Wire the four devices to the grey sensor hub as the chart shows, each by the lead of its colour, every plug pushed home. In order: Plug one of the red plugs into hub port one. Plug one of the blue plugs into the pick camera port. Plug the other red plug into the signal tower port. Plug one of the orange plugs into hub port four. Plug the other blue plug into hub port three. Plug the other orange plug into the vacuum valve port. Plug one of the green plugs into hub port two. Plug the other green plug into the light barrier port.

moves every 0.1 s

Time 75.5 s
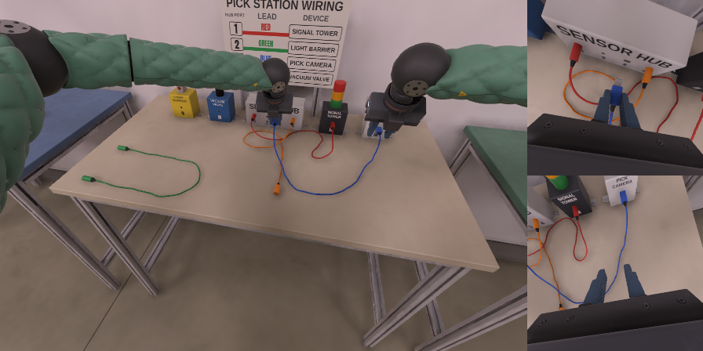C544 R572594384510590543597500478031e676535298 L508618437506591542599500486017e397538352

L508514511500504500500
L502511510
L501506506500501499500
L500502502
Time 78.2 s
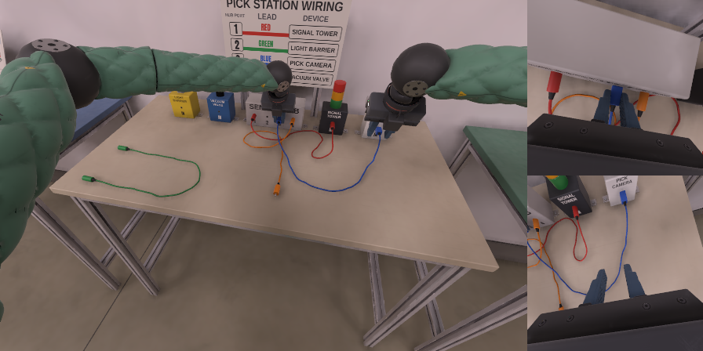C544 R572594384510590543597500478031e676535298 L511624450508591541598500481017e406545356

hold
L499499498500500500515
hold
hold
hold
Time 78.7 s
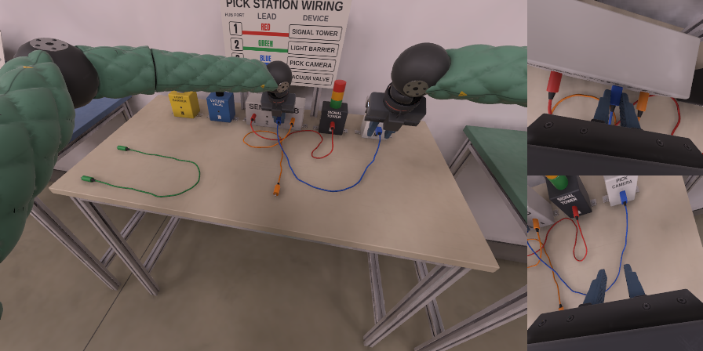C544 R572594384510590543597500478031e676535298 L511624450508591542598500481017e405545355

hold
L499498498
hold
hold
hold
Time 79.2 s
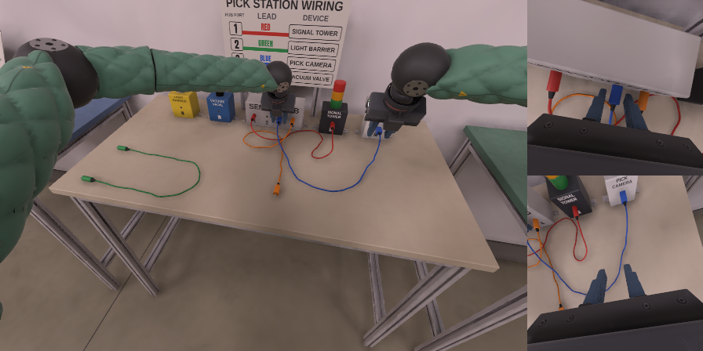C544 R572594384510590543597500478031e676535298 L511624449508591541598500481032e405545355

L497490493
L496482485
L494474477500495499500
L494473471500489499500
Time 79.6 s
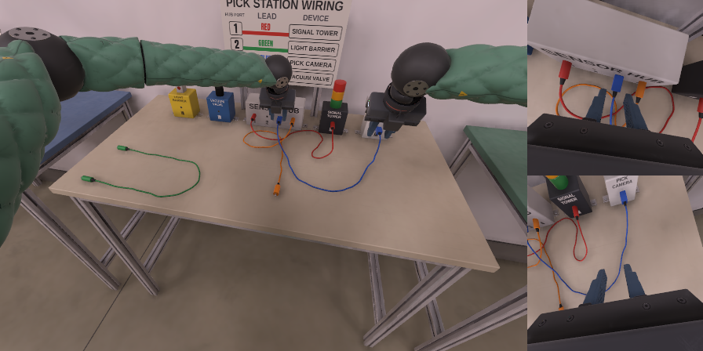C544 R572594383510590543597500478031e676535298 L510617443507591542599499485032e401541354

L494480472500480500500e505484499
L496490474500472501500e516487502
L497498474500466501500e522492504
L495499473500462500500e524495505
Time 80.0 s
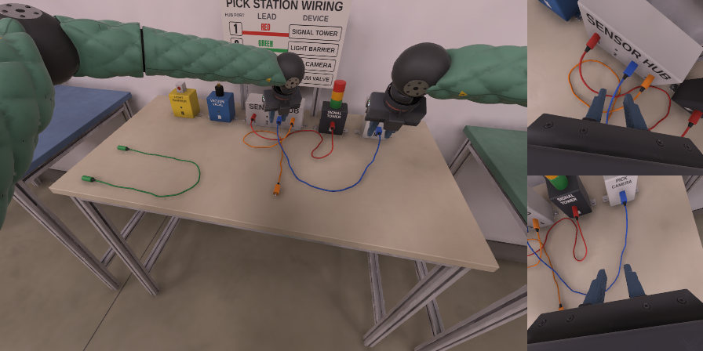C544 R572594384510590543597500478031e676535298 L508613432489590541596500527032e403533353

L494499471500460500500
L494497469500458500500
L495498467500457500500
L496498467499458500500
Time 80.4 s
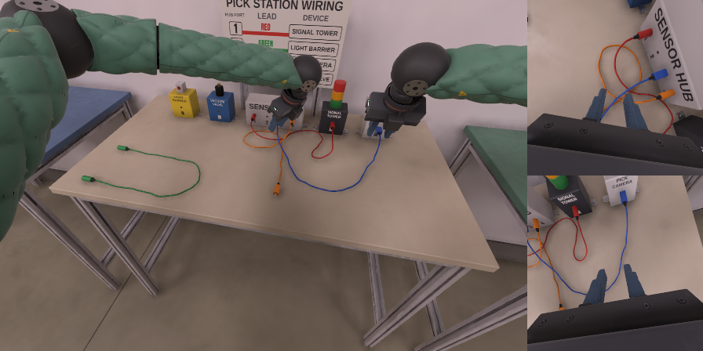C544 R572594384510590543597500478031e676535298 L506613420468590529565499576032e410530354

L496498467499458501500
L497498467499458501500
L498498467500458500500e514509504
L497499467500458500500e509510503
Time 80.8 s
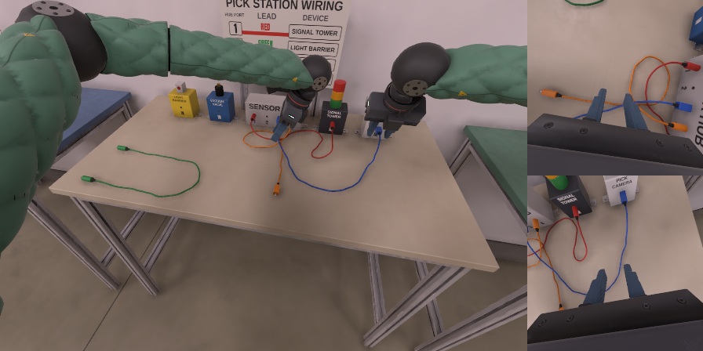C544 R572594384510590543597500478031e675535298 L505612406457590505510499599032e414532355

L498498467499459500500e510497501
L499498466499458500500e508493500
L501496467500458500500e502498500
L501499467499459500500e494510501
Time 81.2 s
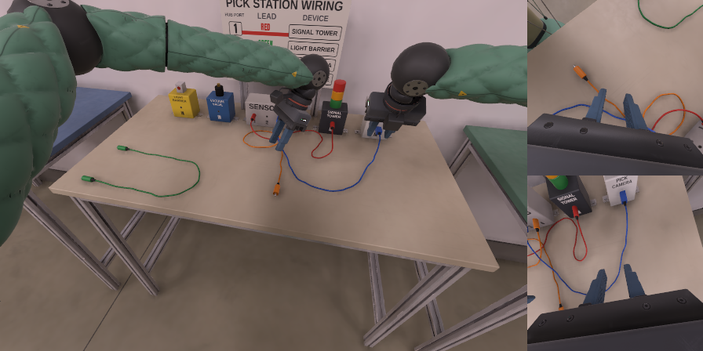C544 R572594384510590543597500478031e675534298 L506612393462590480452499588032e414529355

L501499470499462500500e490509500
L501499473499464500500
L502502476499468500500
L502505478500471500500
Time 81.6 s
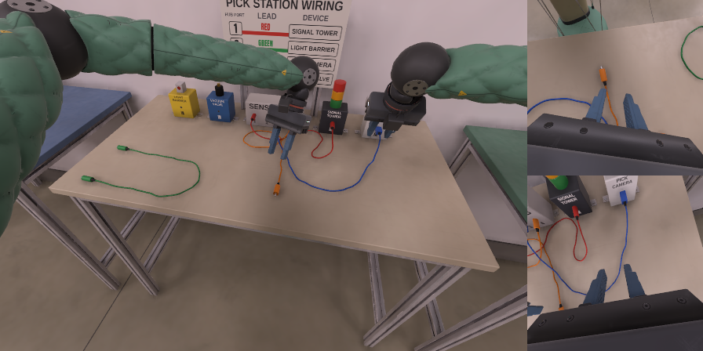C544 R572594384510590543597500478031e676534298 L507613383476590464416499555032e408531354

L502510482500474499500
L501514485500478499500
L500516489499482500500
L501515491500485500500e494522502
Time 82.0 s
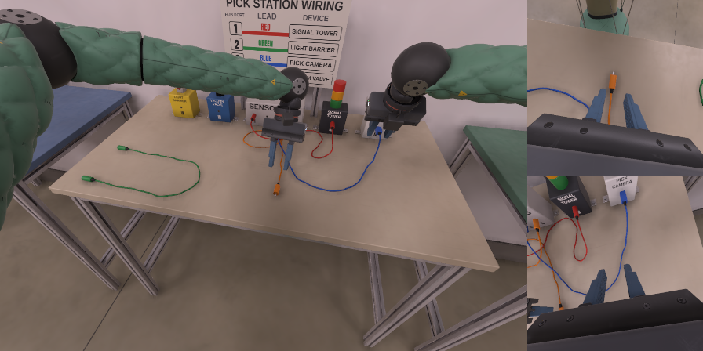C544 R572594384510590543597500478031e676535298 L508619377487590458404499527032e402534353

L501512493500489500500e495521502
L500508495500492499500
L500503497
L499500498500499500500
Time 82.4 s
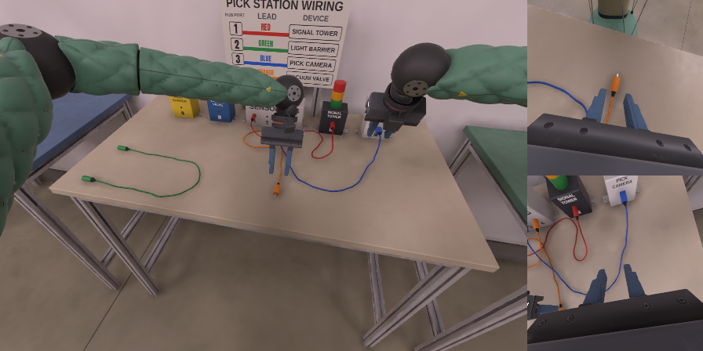C544 R572594384510590543597500478031e676535298 L508623376492590457402500518032e399539353

hold
hold
hold
L498507495
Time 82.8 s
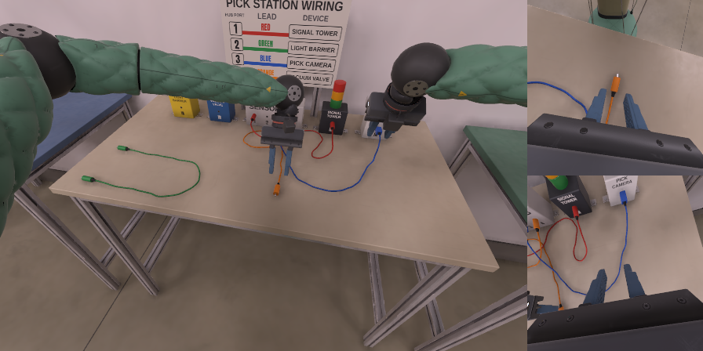C544 R572594384510590543597500478031e676535298 L508623376492590457402500518032e399539353

L497515490500502499500
L497519488
R499498499 L497518488
L498515490
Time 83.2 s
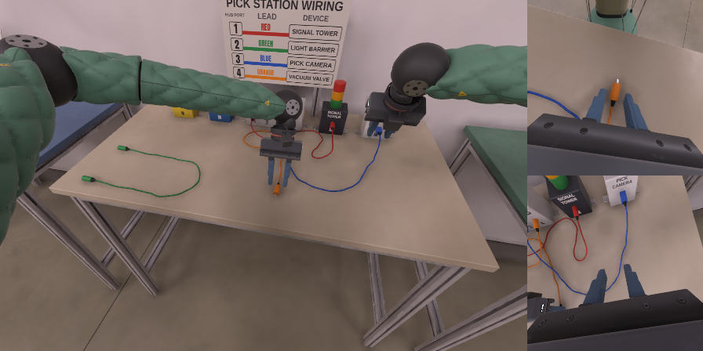C544 R572594384510590543597500478031e676535298 L507631371492590457402500520032e398543353

L498512493500501500500
L498505496
hold
L499498499
L499499499501500500468
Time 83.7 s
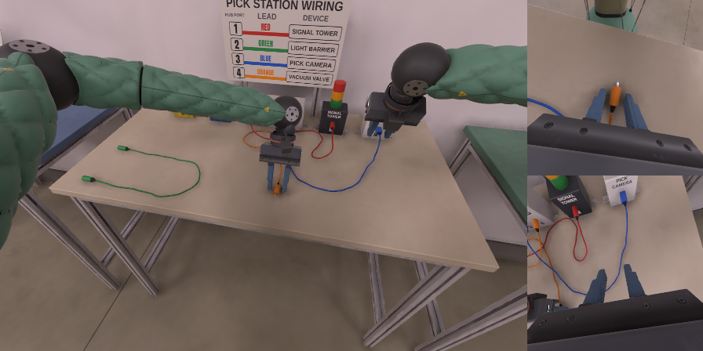C544 R572594384510590543597500478031e676535298 L507633370491590457402500521032e397545353

hold
hold
hold
hold
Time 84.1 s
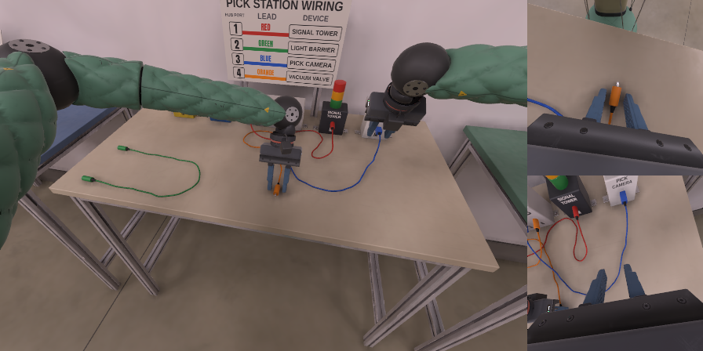C544 R572594384510590543597500478031e676535298 L507634370491590457402500521026e397545353

hold
hold
hold
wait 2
L498489500500504500500
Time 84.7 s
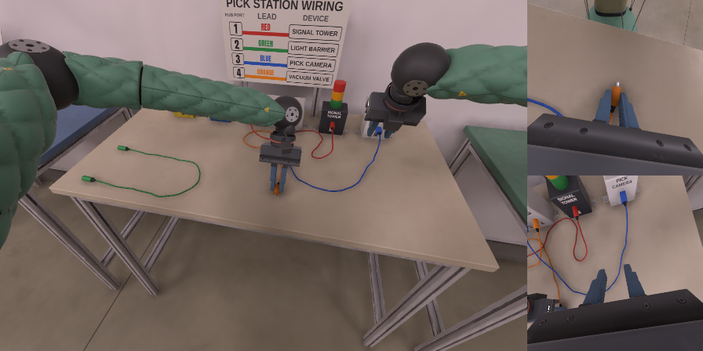C544 R572594384510590543597500478031e676535298 L507633370491590457402500521014e397545353

L496478502500509500500
L495466504500514500500
L493461505500519500500
L488462510500524500500
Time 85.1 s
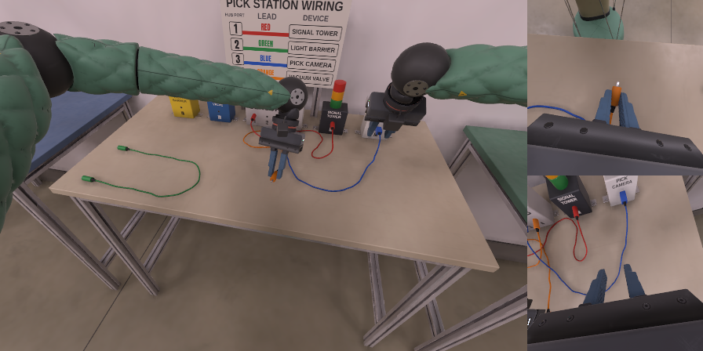C544 R572594384510590543597500478031e676535298 L504620372482590461410500543014e398538353

L483468516500528500500
L476481525500533501500e508488500
L471492531500537501500
L468498536500540500500
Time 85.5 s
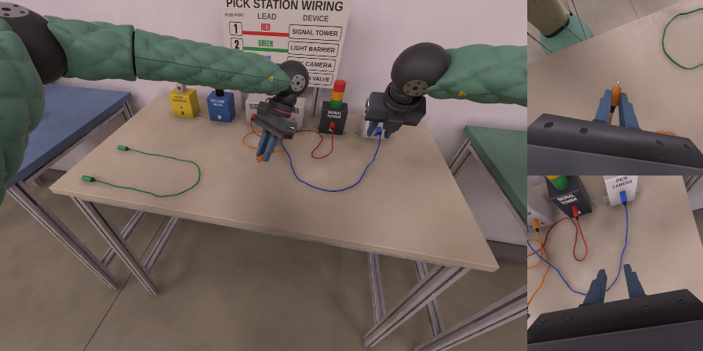C544 R572594384510590543597500478031e675535298 L494613384465590473440501580014e399532352

L467500538501540500500
L467500539501541500500
L468499538501541500500e491495496
L469499539501541500500e488495495
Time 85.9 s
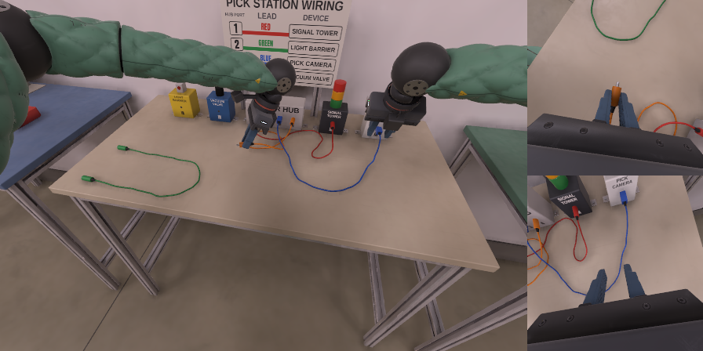C544 R572594384510590543597500478031e676534298 L481613400457590497495501600014e395530350

L470499538501541500500e482497493
L470499539501541499500e478500492
L471500539501541499500e476502491
L472500537501540499500e474504490
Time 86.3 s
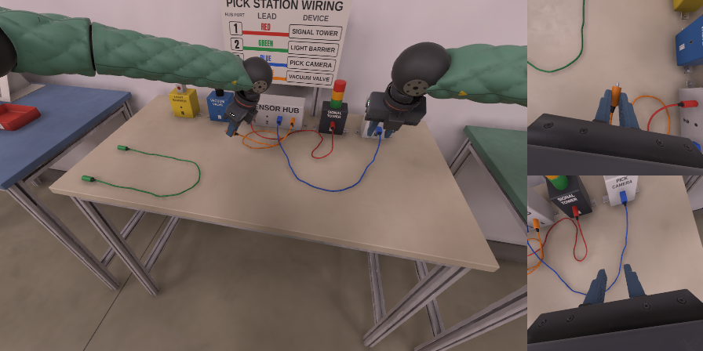C544 R572594384510590543597500478031e676535298 L469614416463590521551501586014e385528346

L473500536501540500500
L474499535501538500500
L477500532500536499500
L478500530500534499500
